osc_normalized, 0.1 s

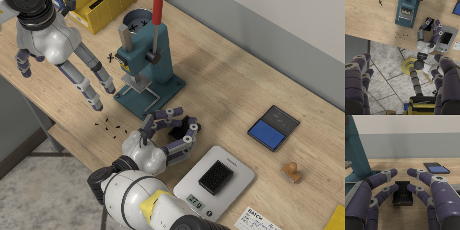R 915 44 964, 95 -22 -22, -22 -98 0, 30, tips 29 -28 235, 29 27 235, -29 28 234, -29 -27 234. L 729 265 1311, 0 0 -100, 0 -100 0, 202, tips 29 117 235, 29 -117 235, -29 -117 235, -29 117 235. Camera 248 -438 2364, 41 32 -85, 50 -86 -9

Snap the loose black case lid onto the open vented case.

[0.000, 0.000, 0.000, 0.003, -0.001, -0.002, 0.71, 0.000, 0.000, 0.000, 0.000, 0.000, 0.000, 0.000, 0.006, 0.007, 0.000, -0.004, 0.007, 0.000, 0.000, 0.000, 0.000, 0.000, 0.000, -1.00, 0.000, 0.000, 0.000, 0.000, 0.000, 0.000, 0.000, 0.000, 0.000, 0.000, 0.000, 0.000]
